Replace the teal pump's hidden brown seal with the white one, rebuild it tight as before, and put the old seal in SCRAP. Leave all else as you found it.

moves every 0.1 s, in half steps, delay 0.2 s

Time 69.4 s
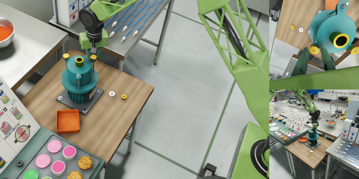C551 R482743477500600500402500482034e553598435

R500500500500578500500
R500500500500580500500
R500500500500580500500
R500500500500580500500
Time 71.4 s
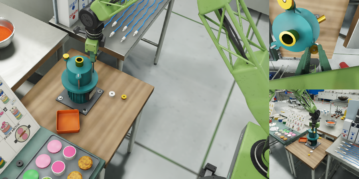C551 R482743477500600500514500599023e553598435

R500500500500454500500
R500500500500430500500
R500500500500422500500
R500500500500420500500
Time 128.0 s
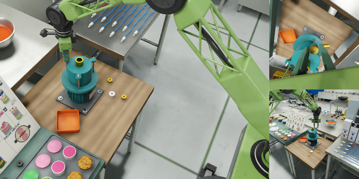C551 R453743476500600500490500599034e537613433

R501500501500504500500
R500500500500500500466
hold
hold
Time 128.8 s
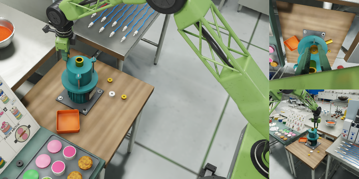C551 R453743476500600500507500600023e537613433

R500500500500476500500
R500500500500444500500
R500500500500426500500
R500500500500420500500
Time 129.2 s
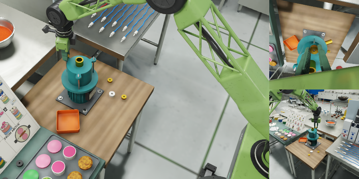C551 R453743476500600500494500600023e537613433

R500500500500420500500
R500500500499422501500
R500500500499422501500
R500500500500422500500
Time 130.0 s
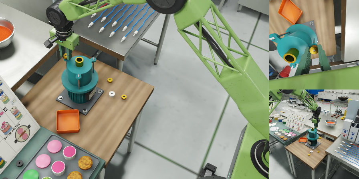C551 R453742476500600500405500530023e537613433

R500500500499422501500
R500500500500420500500
R500500500500420500500
R500500500500422500500
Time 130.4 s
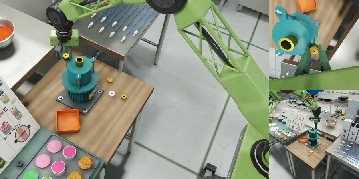C551 R453742476500600500404500471023e537613433

R500500500500422500500
R500500500500422500500
R500500500500422500500
R501500501500420500500
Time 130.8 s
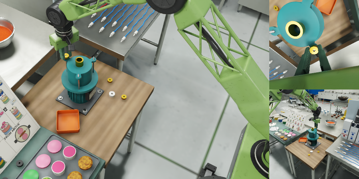C551 R453742476500600500438500422023e537613433

R501500501499420501500
R500500500499422501500
R500500500500422500500
R500500500500420500500
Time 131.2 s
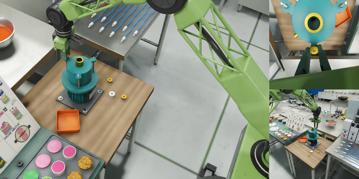C551 R453742476500600500494500400023e537613433

R501500501500420500500
R501502501500422500500
R501502501500422500500
R500502500500422500500
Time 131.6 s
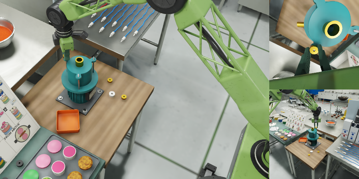C551 R453742476500600500552500414023e537613433

R500502500500422500500
R501502501500420500500
R501502501500420500500
R501502501500422500500
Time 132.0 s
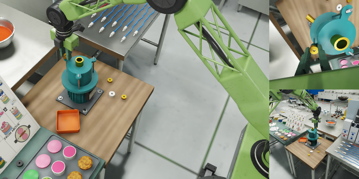C551 R453742476500600500591500458023e537613433

R501502501500422500500
R501502501500420500500
R501502501500420500500
R500502500500422500500
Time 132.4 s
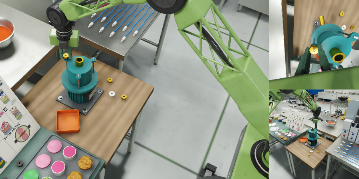C551 R453742476500600500598500518023e537613433

R500502500500434500500
R501502501500464500500
hold
hold
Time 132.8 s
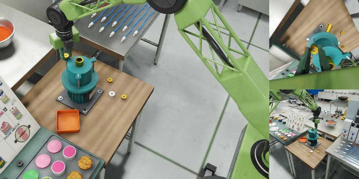C551 R453742476500600500577500564023e537613433

R500502500499502499511
hold
R501502501500500500500
hold
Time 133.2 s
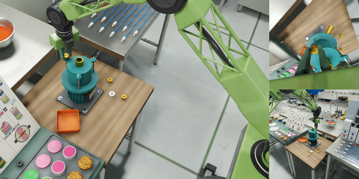C551 R453742476500600500576500565028e537613433

R500498500500502500500
R497500500500514500500
R500498500500528500500
R500498500500548500500
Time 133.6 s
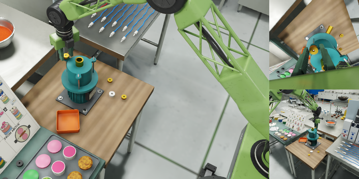C551 R453742476500600500577500564034e537613433

R500500500500568500500
R500500500500578500500
R500500500501580499500
R500500500501580499500
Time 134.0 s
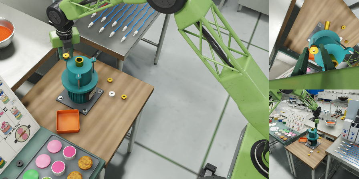C551 R453742476500600500596500527034e538613433

R499502499500578500500
R500500500500578500500
R500498500500580500500
R500500500500580500500
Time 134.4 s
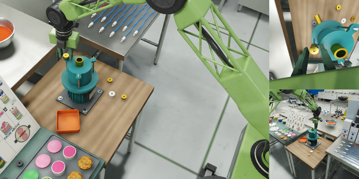C551 R453742476500600500595500468034e537613433

R500500500500580500500
R500500500500580500500
R500500500500580500500
R500500500500580500500
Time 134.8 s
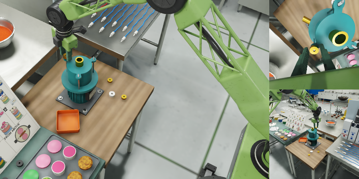C551 R453742476500600500559500419034e537613433

R500500500500580500500
R500500500500580500500
R500500500500578500500
R500500500500578500500
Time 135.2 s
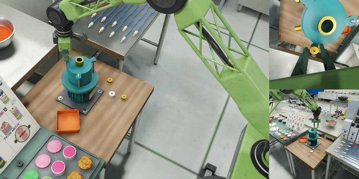C551 R453742476500600500501500400034e538613433

R500500500500580500500
R500500500500580500500
R500500500500580500500
R500500500499580499500
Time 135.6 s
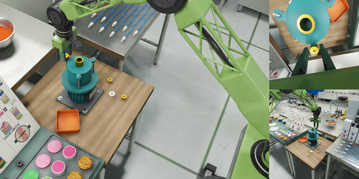C551 R453742476500600500444500417034e538613433

R500500500499580499500
R500500500501580499500
R500500500501578499500
R500500500500578500500
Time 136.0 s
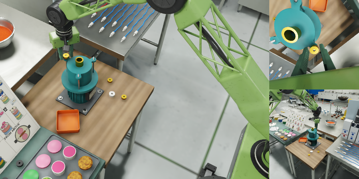C551 R453742476500600500406500465034e537613433

R501502501500580500500
R500500500500580500500
R499500499500580500500
R500500500500580500500
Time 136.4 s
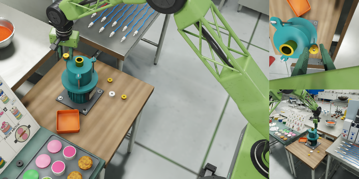C551 R453742476500600500403500525034e537613433

R500498500500580500500
R500500500501580499500
R500500500501580499500
R500500500500578500500
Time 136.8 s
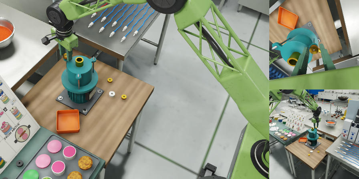C551 R453742476500600500435500576034e537613433

R500500500500578500500
R500500500500578500500
R500500500500556500500
R501500501500524500500
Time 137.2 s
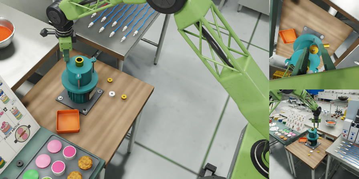C551 R453742476500600500490500599034e537613433

R500500500
R499500499500500500466
hold
hold
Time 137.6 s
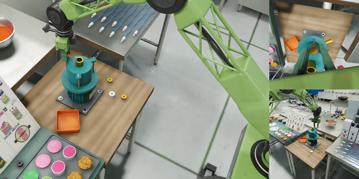C551 R453742476500600500508500600034e537613433

hold
R501500501
hold
R501500501500498500500
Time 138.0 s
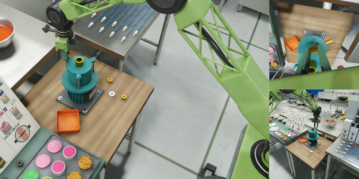C551 R453742476500600500508500600023e537613433

R501500501500476500500
R501500501500444500500
R501500501500424500500
R501500501500420500500
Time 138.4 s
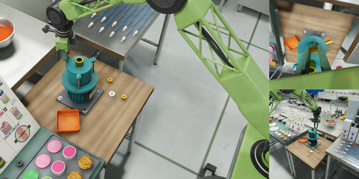C551 R453742476500600500495500600023e537613433

R501500501500420500500
R501500501500420500500
R501500501500420500500
R501500501500420500500
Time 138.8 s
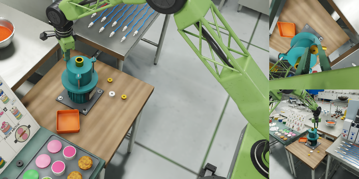C551 R453742476500600500439500579023e537613433

R501500501499420501500
R501500501499420501500
R501500501500420500500
R501500501500418500500
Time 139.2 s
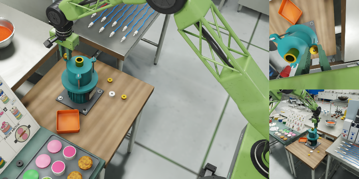C551 R453742476500600500405500531023e537613433

R501500501500420500500
R501500501500420500500
R501500501500420500500
R500500503500420500500
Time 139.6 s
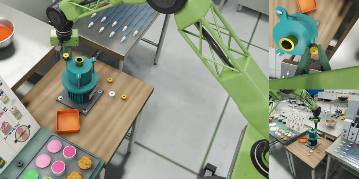C551 R453742476500600500404500471023e537613433

R500500503500420500500
R500500503500422500500
R500500500500422500500
R500500500500420500500
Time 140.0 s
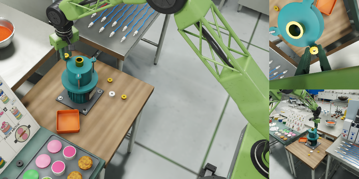C551 R453742476500600500438500422023e537613433

R499500501499420501500
R500500503499420501500
R501500501500422500500
R500502500500422500500
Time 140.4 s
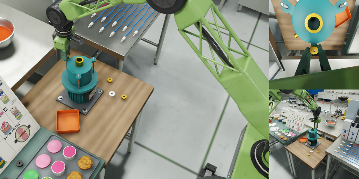C551 R453742476500600500494500400023e537613433

R500502500500420500500
R500502500500420500500
R500502500500422500500
R500502500500422500500
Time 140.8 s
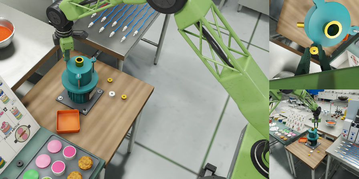C551 R453742476500600500552500414023e537613433

R500502500500422500500
R500502500499422499500
R500502500499420499500
R500502500499420501500
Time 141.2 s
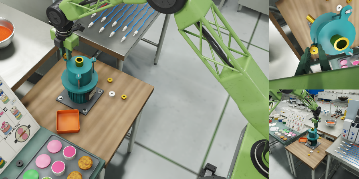C551 R453742476500600501591500458023e537613433

R500502500499422501500
R500502500500422500500
R500502500500420500500
R500502500500420500500
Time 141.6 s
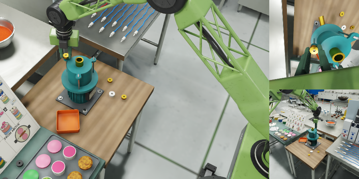C551 R453742476500600500599500517023e537613433

R500502500500434500500
R500502500500464500500
hold
hold
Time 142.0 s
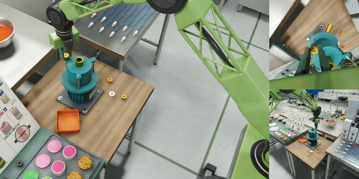C551 R453742476500600500577500564023e537613433

R500502500500502500511
hold
hold
hold
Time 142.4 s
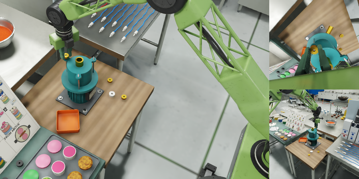C551 R453742476500600500576500565028e537613433

hold
R500498500500512500500
R500498500500528500500
R500498500500548500500
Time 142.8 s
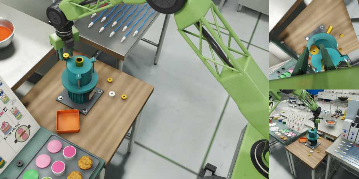C551 R453742476500600500578500562034e537613433

R500500500500568500500
R500500500500578500500
R500500500500580500500
R500500500500580500500
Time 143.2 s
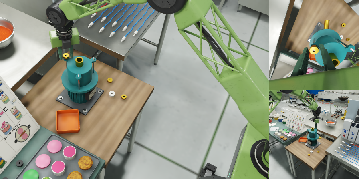C551 R453742476500600500598500520034e538612433

R500500500500580500500
R500500500500580500500
R500500500499580499500
R500500500499578499500
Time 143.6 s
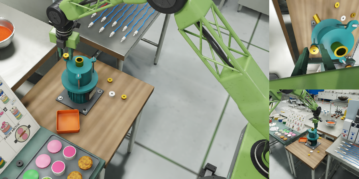C551 R453742476500600500592500460034e538612433

R500500500500578500500
R501500499501580499500
R500500500501580499500
R499502501500580500500
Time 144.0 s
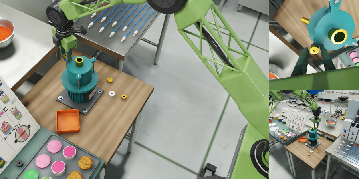C551 R453742476500600500552500415034e537613433

R500500500500580500500
R501500499500580500500
R500500500500580500500
R501500501500580500500
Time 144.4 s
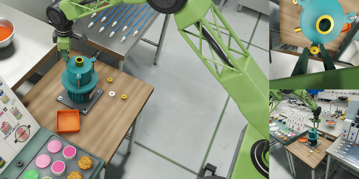C551 R453742476500600500494500400034e537613433

R500500500500578500500
R500500500500578500500
R500500500500580500500
R500500500500580500500
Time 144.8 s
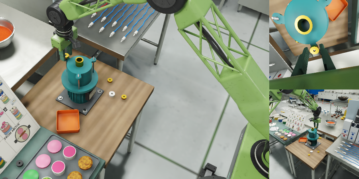C551 R453742476500600500438500422034e538613433

R500500500500580500500
R500500500500580500500
R500500500501580499500
R500500500501580499500
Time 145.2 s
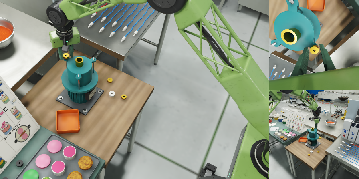C551 R453742476500600500404500472034e538613433

R499500499500578500500
R500500500500578500500
R500500500500580500500
R500500500500580500500
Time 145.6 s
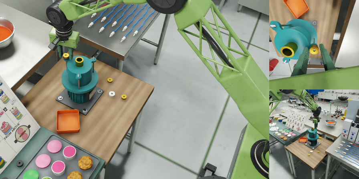C551 R453742476500600500405500532034e537613433

R500500500500580500500
R500500500500580500500
R500500500500580500500
R500500500500580500500
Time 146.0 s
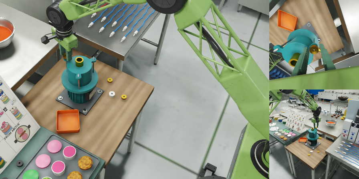C551 R453742476500600500441500581034e537613433

R500500500500580500500
R500500500501578499500
R500500500501554499500
R500500500500522500500
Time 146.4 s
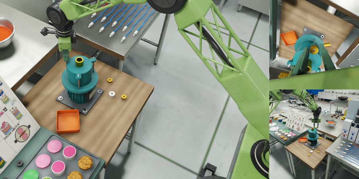C551 R453742476500600500498500600034e537613433

hold
R500500500500500500466
hold
hold
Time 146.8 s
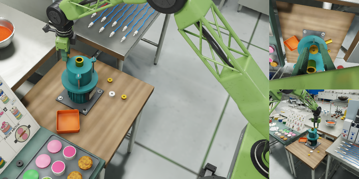C551 R453742476500600500508500600032e537613433

hold
hold
hold
hold
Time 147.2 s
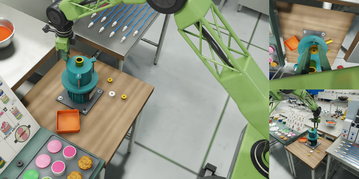C551 R453742476500600500507500600023e537613433

R500498500500476500500
R500498500500442500500
R500498500500422500500
R500498500499418501500
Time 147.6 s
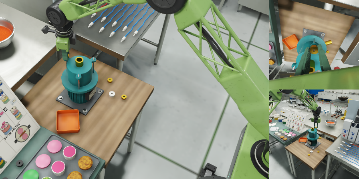C551 R453742476500600500486500599023e537613433

R500498500499418501500
R500498500500420500500
R500500500500420500500
R500500500500418500500
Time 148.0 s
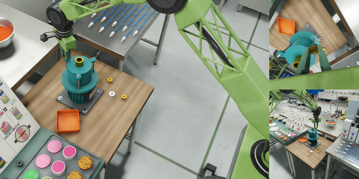C551 R453742476500600500431500573023e537613433

R500500500500418500500
R500500500500418500500
R500500500500418500500
R500500500499420499500
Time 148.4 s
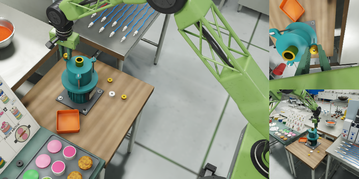C551 R453742476500600501402500518023e537613433

R500500500499420499500
R500500500499418501500
R500500500500418500500
R500500500500420500500
